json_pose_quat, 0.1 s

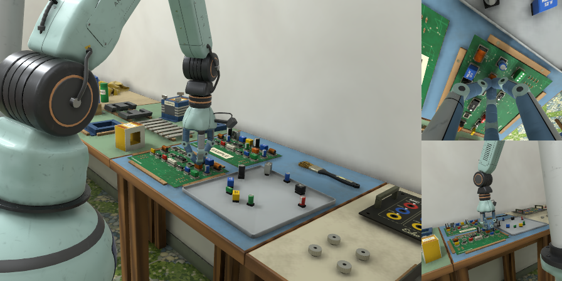R 351 211 36, 0 0 -100, -99 -16 0, 0, tips 0 -8 147, 6 3 146, -7 3 146. Base. Camera -107 -641 411, 48 82 -31, 87 -49 3
{"arm": {"position": [0.351, 0.211, 0.036], "rotation": [0.002, -0.763, 0.647, 0.001], "gripper": 0.000, "thumb": [0.000, -0.008, 0.147], "index": [0.006, 0.003, 0.146], "middle": [-0.007, 0.003, 0.146]}, "base": [0.000, 0.000, 0.000]}

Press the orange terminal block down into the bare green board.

{"arm": {"position": [0.352, 0.212, 0.019], "rotation": [0.001, -0.762, 0.647, 0.001], "thumb": [0.000, -0.003, 0.144], "index": [0.000, 0.000, 0.144], "middle": [-0.001, 0.000, 0.144]}}
